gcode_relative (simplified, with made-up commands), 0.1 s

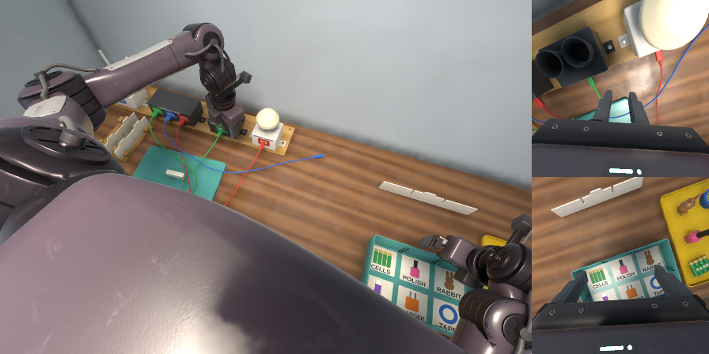R 425 -230 168, 34 0 -94, 0 -100 0, 110. L 454 407 117, 2 0 -100, -20 -98 -1, 27. Base. Head 34 62. Camera 107 39 747, 39 26 -88, 56 -83 0

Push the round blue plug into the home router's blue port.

T2 G91 G1 X8.2 Y-25.5 Z-0.2 A-0.5 B-1.1 C-3.0 S26.8
